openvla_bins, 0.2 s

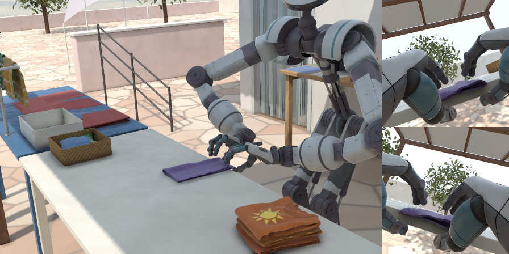R 123 138 1996, -42 73 -54, -52 -68 -52, 61, tips 21 17 153, 30 99 155, 6 98 154. L 170 158 1931, -82 56 12, 53 68 51, 57, tips 21 -20 153, 30 -96 155, 6 -97 154. Base. Camera 747, -5 -95 -30

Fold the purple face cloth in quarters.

119 126 122 128 128 128 130 128 128 128 128 128 128 128 128 128 119 127 122 128 128 128 121 128 128 128 128 128 128 128 128 128 128 128 128
